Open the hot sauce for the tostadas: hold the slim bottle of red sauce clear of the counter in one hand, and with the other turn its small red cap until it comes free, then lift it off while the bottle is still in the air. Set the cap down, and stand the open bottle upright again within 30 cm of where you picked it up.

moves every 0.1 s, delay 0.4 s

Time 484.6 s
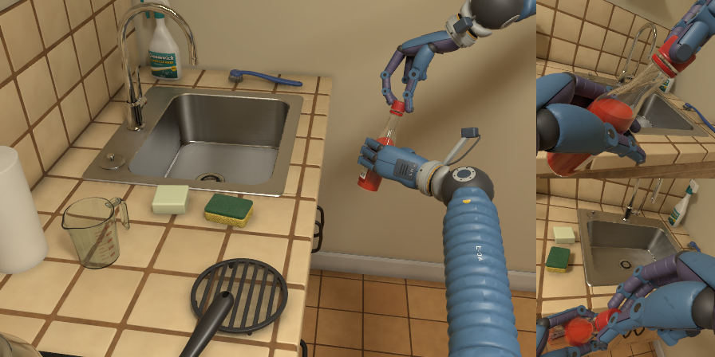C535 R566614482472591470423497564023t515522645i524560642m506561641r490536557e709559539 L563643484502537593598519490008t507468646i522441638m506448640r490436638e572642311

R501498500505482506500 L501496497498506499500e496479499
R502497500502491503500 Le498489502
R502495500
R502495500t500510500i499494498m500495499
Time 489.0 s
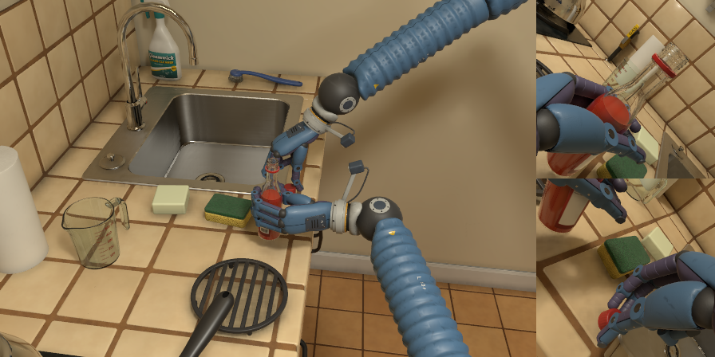C535 R513673489501600499401500484024t515522645i524560642m506562642r490536557e641559516 L499655463435503576575493566008t507468646i522441638m506448640r490436638e584666323

R501500499501500500500
Rt501511500 Li499514496m499511495r500507498
Rt501513500i498494498
Rt501514500i498493497m499494497
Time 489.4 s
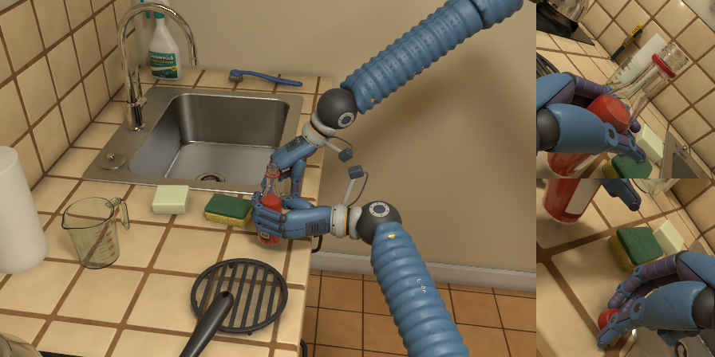C535 R513679488500600499401500484024t515522645i524560642m507561642r490536557e638561515 L499657463434504575575493566008t507468646i522441638m506448640r490436638e584667323

Rt501515500
hold
Rt500507500i500496499m500497499 L501498499
Rt500499500i500500501m501500500 L501499499
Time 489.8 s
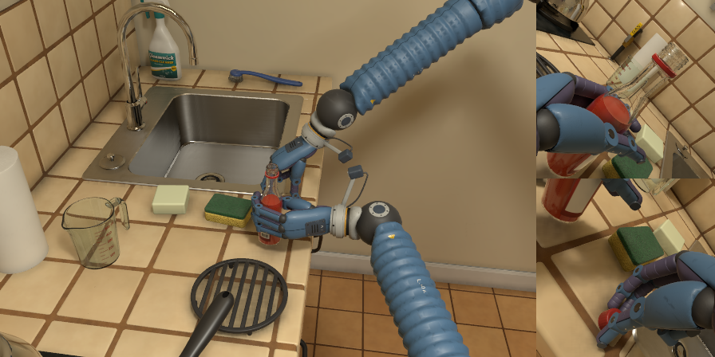C535 R512679488500600500401500484024t515522644i524560642m507561642r490536557e638561514 L499657463434504575575493566008t507468646i522441638m505449639r490436638e584667323

Rm501500500 L501501499
Rt500499500i500501500m500501500 L501502499
Rt500499500i500501499m500501500 L501502499500501500500
Rt500499500i500501499m500501500 L502502498
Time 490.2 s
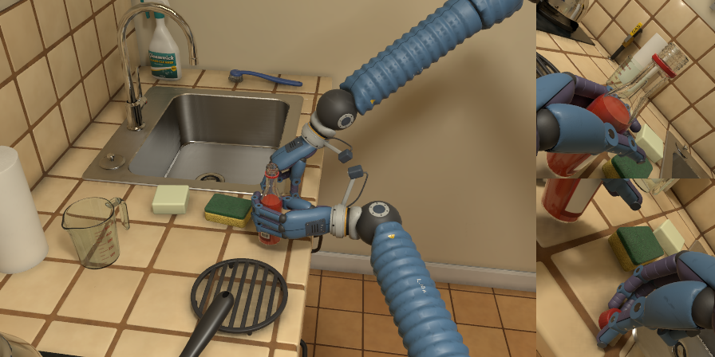C535 R512680488500600500401500484024t515522644i524560642m506562641r490536557e638561514 L499657463434504575575493566008t507468646i522441638m505449639r490436638e584667323

R502495498t500495500i499505500m500505500r500500501 L502502498499501500500
R502489498t500490500i500509500m500510500r500498506 L501502499499502499500
R501479499t500488499i500511500m500511500 L501502499
R501468499t500489499i500511500m500511500r501498507 L502502498e506509505
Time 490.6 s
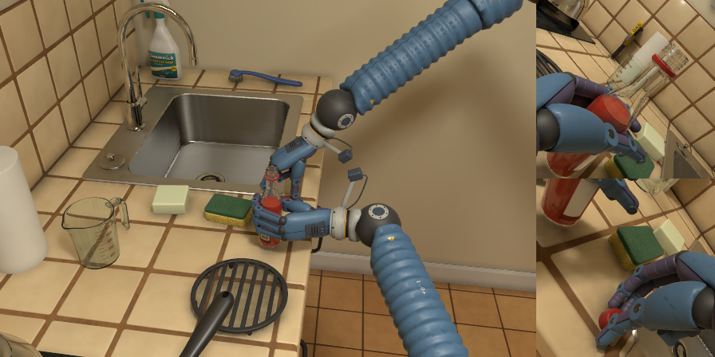C535 R512680489500600500401500484028t515520644i524562642m506563642r490536557e638561514 L499659464435504576575493565008t507468646i522441638m505449639r490436638e585667323

R503461498t500492499i500509500m500508500r501498506 L502503498500501500500e507511505
R506460496m500504500r501498506 L501502499
R508459495 L501501499
R510460495 L502501499499501500500
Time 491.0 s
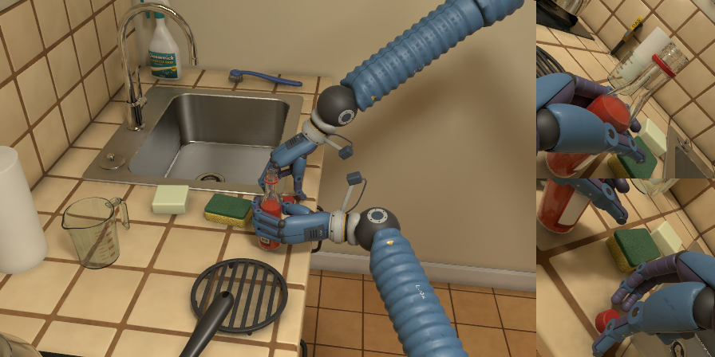C535 R513676489500600500401500484047t515511644i524571642m506573642r490534562e639560515 L499661464436505577577493564008t507468646i522441638m505449639r490436638e585668322

R512464495r500500501 Lm500510496r500505499
R513469495
R510475496
R507482496 L500500498
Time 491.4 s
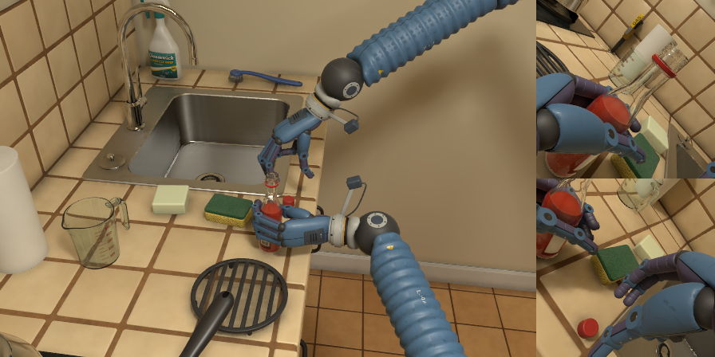C535 R514660488500600500401500484062t515503643i524580642m506580642r492532570e646553517 L499663464437505578577493563008t507468646i522441638m505449639r490436638e587671322

R504490497
R502495498
hold
hold
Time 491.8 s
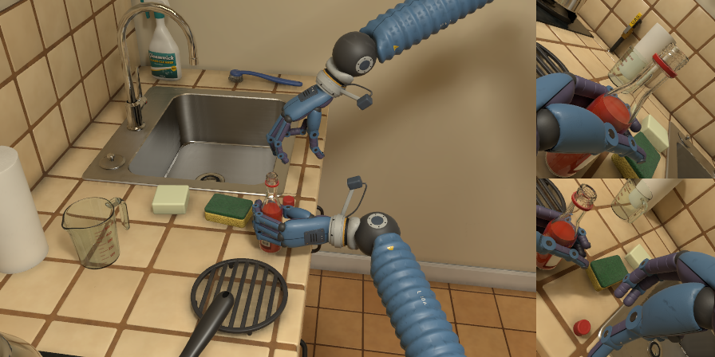C535 R519647486500600500401500484062t515503643i524580642m506580642r492532570e653548518 L500663464438506578578493562008t507468646i522441638m506449639r490436638e587671322

Lt501486498i499508498m500505498r500503499
Lt501500500i500501500m500501500r500501500
Lt500501500i500499500m500499500r500499500
hold
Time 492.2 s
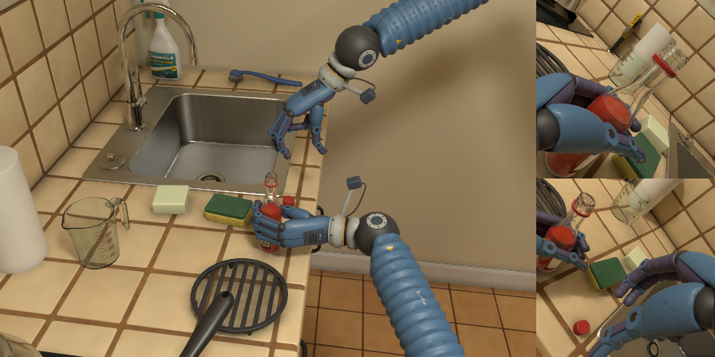C535 R520645486500600500401500484062t515503643i524580642m506580642r492532570e654547518 L499663464438506578578493562008t507468646i523441638m506449639r490436638e586671322

Lt499498500i500500499m500500499r500499500
Lt499499500m500499500r500499500
Lt499503500i500496500m500495500r500495500
Lt503514499i500488503m500486501r500492499
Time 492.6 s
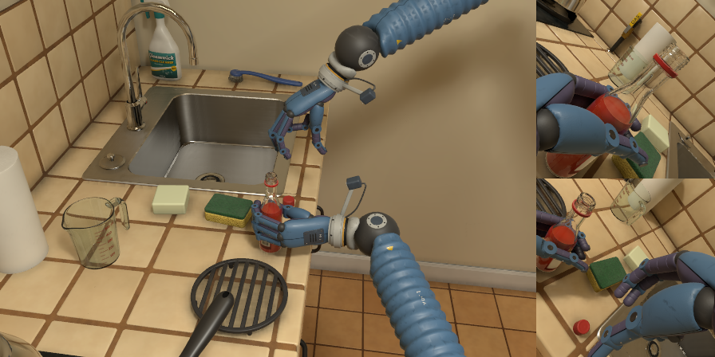C535 R520645486500600500401500484062t515503643i524580642m506580642r492532570e654547518 L499663464438506578578493562014t508472646i523439639m506447640r490435638e586671322

L501499499t506523497i500481503m500479501r500490499
Lt506522497i500483503m500481502r500490500
L501498499501500500500t504515497i500487501m500486501r500491500
Lt501511498i500490501m500489501r500490500
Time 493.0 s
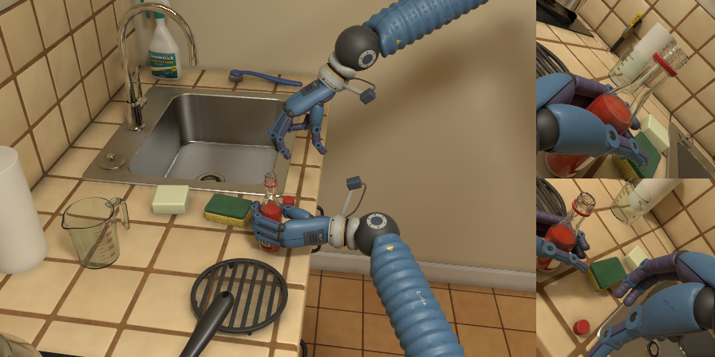C535 R520645486500600500401500484062t515503643i524580642m506580642r492532570e654547518 L499663464438506578578493562017t508472646i523437638m506445640r490433638e587671322

Lt501506499i500494500
Li500498500
L501497495i500502500
L500498490e504507498
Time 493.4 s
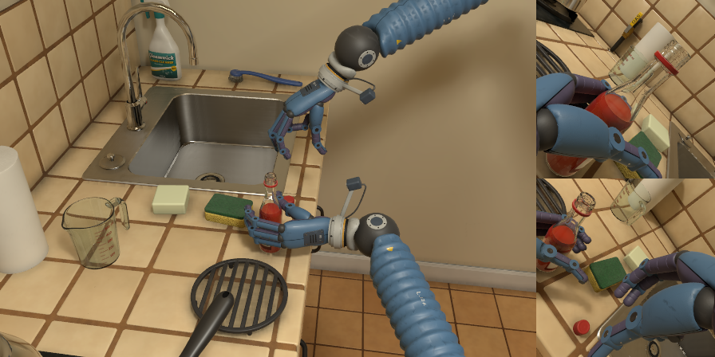C535 R520645486500600500401500484062t515503643i524580642m506580642r492532570e654547518 L499664464438505578578493563064t514498643i523416642m506421642r490420638e587672322

L502498483i500503500e510517493
L507497476e517529489
L515497470e518531482
L522496466i500501500e513525474
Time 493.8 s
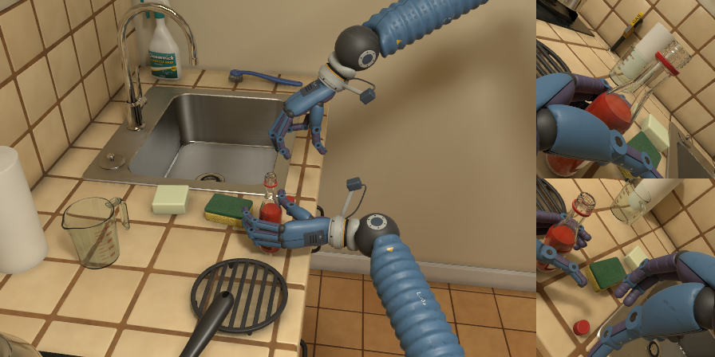C535 R520645486500600500401500484062t515503643i524580642m506580642r492532570e654547518 L499664463438505578578493563076t515503642i523410642m506414642r490413637e587672321

L526492464e508516468
L528490465e506512468
L527488467e505509470
L525488470e504507474
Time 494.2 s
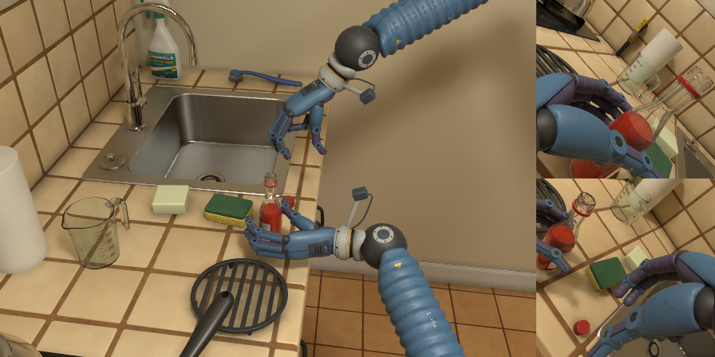C535 R520645486500600500401500484062t515503643i524580642m506580642r492532570e654547518 L502664454438506578578492563075t515503642i523413642m506414642r490413637e592682314

L520488476e503504480
L514491484e502502487
L508495491
L503497496
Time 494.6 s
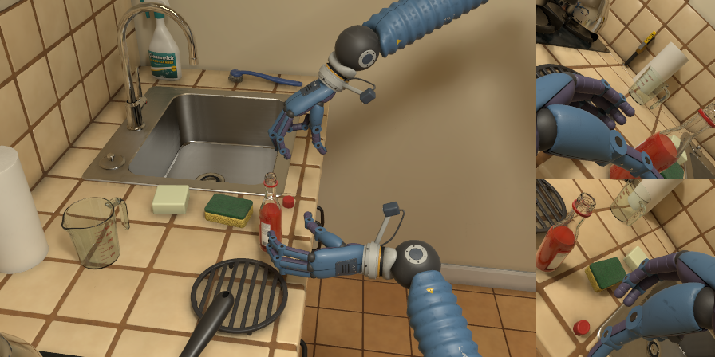C535 R520645486500600500401500484062t515503643i524580642m506580642r492532570e654547518 L513660439438505578578493563074t515503642i523414642m506414642r490413637e595688299

hold
L501498499
hold
hold
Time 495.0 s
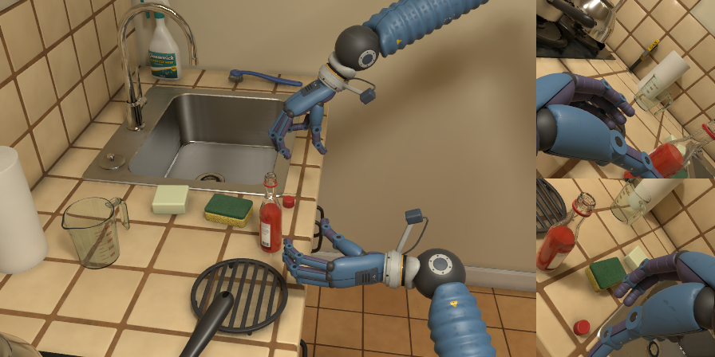C535 R520645486500600500401500484062t515503643i524580642m506580642r492532570e654547518 L520657432438505578578493563074t515503642i523414642m506414642r490413637e596690292

hold
hold
hold
hold
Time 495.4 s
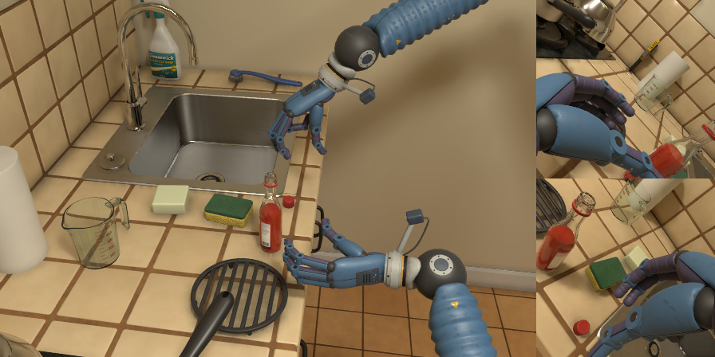C535 R520645486500600500401500484062t515503643i524580642m506580642r492532570e654547518 L520657432438505578578493563074t515503642i523414642m506414642r490413637e596690292

hold
hold
hold
hold
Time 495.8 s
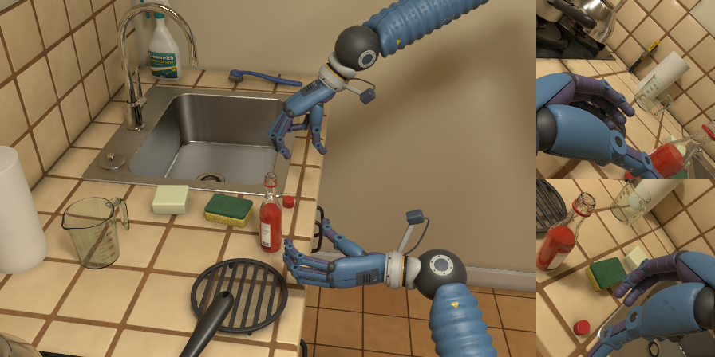C535 R520645486500600500401500484062t515503643i524580642m506580642r492532570e654547518 L520657432438505578578493563074t515503642i523414642m506414642r490413637e596690292

done
